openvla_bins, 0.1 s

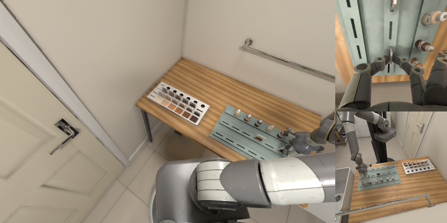R 671 211 840, 6 47 88, 56 -75 36, 4, tips 0 -15 176, 30 122 160, 0 12 179, -30 124 157. Base. Camera 895, 0 -55 -84

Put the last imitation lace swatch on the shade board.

128 128 128 128 128 128 0 128 130 128 128 128 128 128 125 128 128 128 128 128 128 128
